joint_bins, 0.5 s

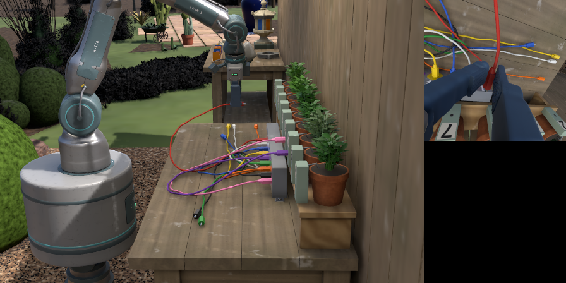R joints -10 14 107 14 57 7, 511 134 173, 2 21 -98, 8 97 21, 12. Torso joints 106. Base. Camera 425 -1588 610, 0 95 -31, 100 -1 -3

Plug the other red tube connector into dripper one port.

113 162 87 126 132 143 1 128 128 128 128
